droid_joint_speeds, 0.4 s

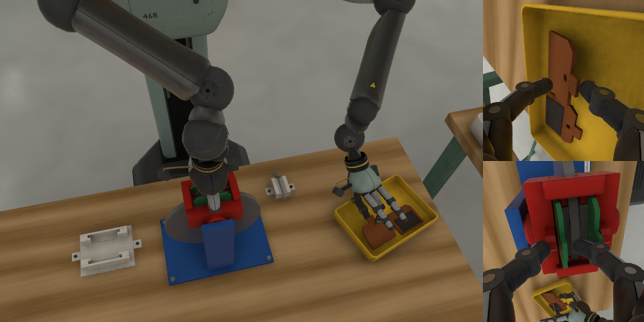R joints 119 -5 -128 64 -67 50 -22, 592 6 293, -12 2 -99, -99 1 12, 22, tips 0 -22 145, 23 99 133, 0 17 147, -23 100 132. L joints 83 64 -123 99 -16 -39 125, 618 438 51, 66 20 -73, -69 -22 -69, 26, tips 0 26 145, 23 -98 133, 0 -18 146, -23 -97 134. Torso joints 707. Base. Camera 1056 -47 1078, -55 14 -82, 23 97 1

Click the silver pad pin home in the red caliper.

[0.21, 0.09, 0.03, 0.11, -0.10, 0.10, -0.07, 0.85, 0.000, 0.014, 0.000, 0.000, 0.003, -0.001, 0.000, 0.000, 0.000, 0.000, 0.006, -0.003, 0.08, 0.25, 0.20, 0.32, -0.27, -0.06, -0.11, 0.81, 0.000, -0.007, 0.000, 0.000, -0.002, -0.003, 0.000, 0.000, 0.000, 0.000, -0.006, -0.004, 0.003, 0.000, 0.000, 0.000]
